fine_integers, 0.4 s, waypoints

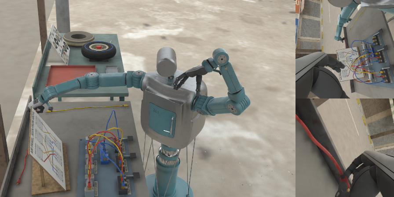R 563 -686 938, -29 -30 -91, 73 -68 0, 3, tips 18 34 106, 19 58 107, 7 45 62. L 387 277 1392, 58 5 -81, 0 100 6, 96, tips 15 12 123, 21 -106 124, 4 -106 125. Base. Camera 1687 955 2153, -72 -50 -49, -60 80 7
56297,-68611,93789,26735,11587,-5903,258,1768,3396,10613,1857,5822,10697,677,4487,6235,38723,27660,139245,279,25174,784,9600,1520,1200,12309,2118,-10572,12422,409,-10627,12528,0,0,0

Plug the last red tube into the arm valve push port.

56313,-68743,94284,26798,11569,-5813,0,1872,4123,10223,1964,5220,10401,677,4490,6293,38760,27648,139202,279,25179,786,9600,1520,1200,12309,2118,-10572,12422,408,-10627,12528,-4,27,-5
